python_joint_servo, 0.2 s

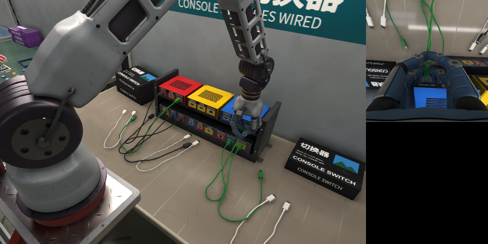R joints 20 46 101 -1 31 -112, 720 -199 967, 2 -2 -100, -5 100 -2, 0, tips 19 -2 146, 18 7 146, -18 10 145, -18 -13 145. Torso joints 564. Base. Camera 66 -386 1481, 66 46 -59, 58 -81 2
arm.servo_j([0.348, 0.798, 1.769, -0.021, 0.549, -1.951])
arm.gripper.move(0.000)
arm.move_thumb(0.019, -0.002, 0.146)
arm.move_index(0.018, 0.007, 0.146)
arm.move_middle(-0.018, 0.010, 0.145)
arm.move_ring(-0.018, -0.013, 0.145)
torso.move(0.564)
base.move(0.000, 0.000, 0.000)

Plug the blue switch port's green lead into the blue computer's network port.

arm.servo_j([0.347, 0.801, 1.763, -0.021, 0.552, -1.950])
arm.move_thumb(0.018, 0.037, 0.113)
arm.move_index(0.018, -0.045, 0.096)
arm.move_middle(-0.018, -0.039, 0.101)
arm.move_ring(-0.018, 0.037, 0.102)
